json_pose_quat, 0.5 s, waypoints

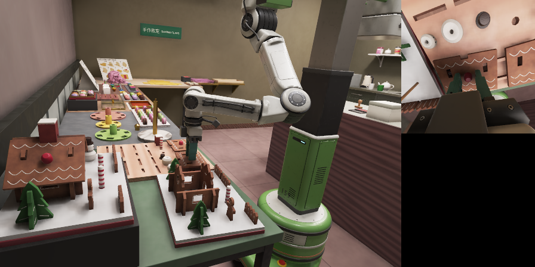R 604 72 30, 0 0 -100, -11 -99 0, 32. Base. Camera 927 888 404, -38 -87 -31, -92 38 7
{"arm": {"position": [0.604, 0.072, 0.030], "rotation": [0.002, -0.999, 0.053, 0.000], "gripper": 0.032}, "base": [0.000, 0.000, 0.000]}

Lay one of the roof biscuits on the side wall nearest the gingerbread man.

{"arm": {"position": [0.605, 0.072, 0.029], "gripper": 0.017}}
